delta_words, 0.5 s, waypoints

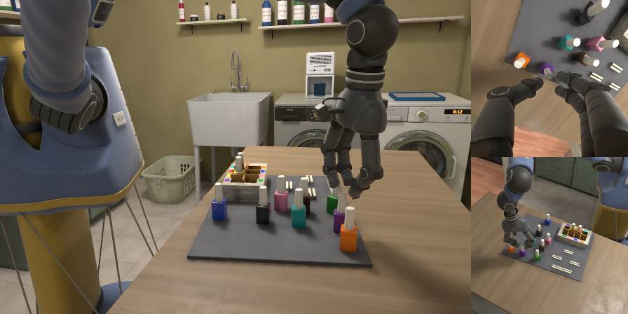R 201 239 608, -4 99 13, -27 -14 95, 22, tips 0 -23 176, 15 22 178, -15 21 178. Base. Camera 348, -1 29 96, 100 3 0

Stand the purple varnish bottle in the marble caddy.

R right 1 down 24 ccw 1 close 1t500500501i500500500m500500500
